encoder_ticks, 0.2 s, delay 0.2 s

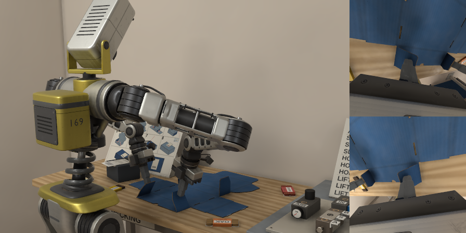R joints 65 48 -97 117 70 -56 71, 339 -100 60, 0 35 -94, -1 -94 -35, 0. L joints 73 46 -106 116 72 -51 72, 340 92 60, 0 -35 -94, -1 -94 35, 0. Torso joints 476. Base. Camera -778 -1269 617, 67 72 -17, 73 -69 -2
2783,2599,948,3378,2839,1411,2851,0,2875,2569,840,3368,2867,1469,2872,0,476,0,0,2048

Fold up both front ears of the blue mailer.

2732,2540,939,3315,2794,1454,2861,0,2817,2511,837,3303,2821,1514,2886,1,476,0,0,2048
